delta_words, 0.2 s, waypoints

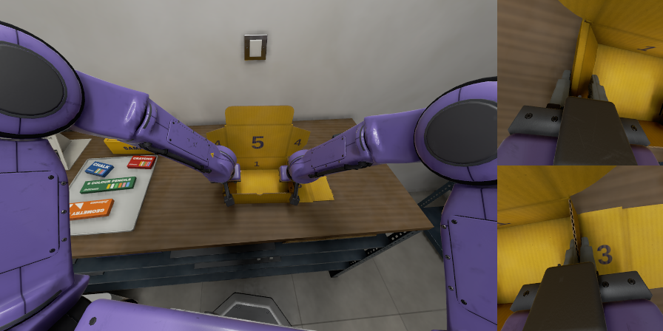R 149 560 422, -1 87 49, 100 -1 5, 6. L -70 536 396, 2 90 44, 100 -4 3, 34. Base. Head 7 49. Camera 580, 0 76 65, 100 0 0

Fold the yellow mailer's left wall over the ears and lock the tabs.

R right 1 down 7 away 2 tipaway 0 close 6 L left 5 down 11 away 2 tipaway 4 tipleft 7 close 3 B500500500
